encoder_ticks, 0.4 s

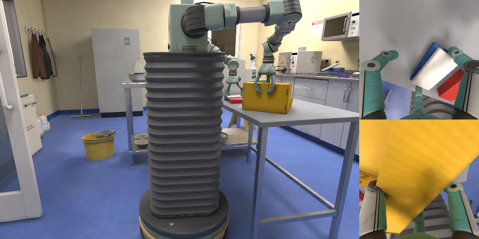R joints 96 9 -115 94 -106 81 9, 457 -5 919, -5 -4 -100, -64 -77 7, 46, tips 0 -36 147, 23 16 147, -23 16 147. L joints 86 68 -118 101 -118 70 -8, 414 435 834, 0 0 -100, 91 -42 0, 117, tips 0 73 146, 49 -28 147, -60 -36 146. Torso joints 420. Base. Camera -108 -1169 1071, 7 97 -25, 100 -8 -1
3141,2147,735,3120,847,2964,2147,46,0,-36,147,23,16,147,-23,16,147,3022,2823,710,3197,703,2842,1957,117,0,73,146,49,-28,147,-60,-36,146,420,0,0,2048

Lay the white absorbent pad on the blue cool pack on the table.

3141,2147,735,3120,846,2963,2148,43,0,-35,147,22,13,146,-23,13,146,3038,2830,711,3207,702,2861,1950,137,0,80,146,65,-38,147,-66,-39,146,420,0,0,2048
